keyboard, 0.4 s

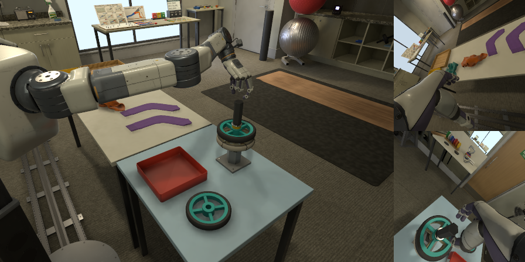R 172 413 935, 0 100 0, 70 0 -72, 47, tips 15 16 124, 24 78 125, 6 78 125, -10 40 66, -21 39 60. L -868 368 1179, 0 100 0, -40 0 -92, 96, tips 15 12 123, 21 -106 124, 4 -106 125, -13 -107 122, -28 -104 102. Base. Camera 765, 0 54 84, 100 0 0

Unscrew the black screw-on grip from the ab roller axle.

R> f5 s1 e2 x1
